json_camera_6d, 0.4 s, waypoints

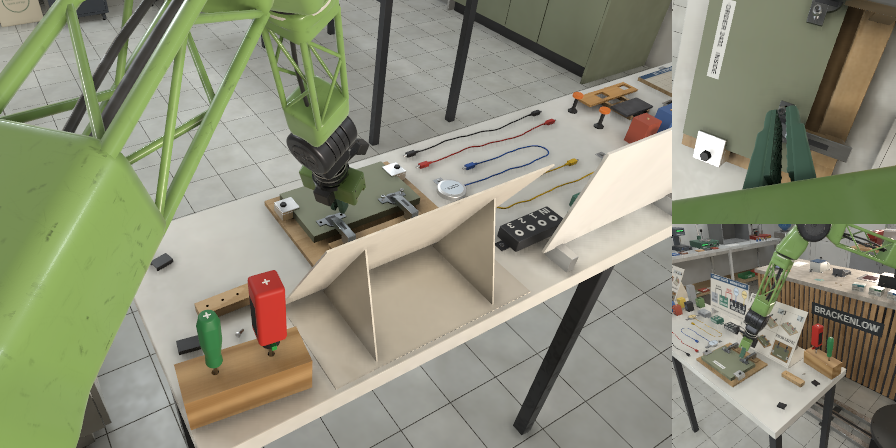R 9 -31 1134, 13 45 88, 88 35 -31, 8. Base. Camera 776, 3 -75 -66
{"arm": {"position": [0.009, -0.031, 1.134], "rotation": [0.453, -0.819, 0.353, 0.882, 0.353, -0.311], "gripper": 0.008}, "base": [0.000, 0.000, 0.000]}

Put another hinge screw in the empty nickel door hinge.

{"arm": {"position": [0.010, -0.028, 1.137], "rotation": [0.452, -0.819, 0.353, 0.882, 0.353, -0.311], "gripper": 0.000}, "base": [0.000, 0.000, 0.000]}
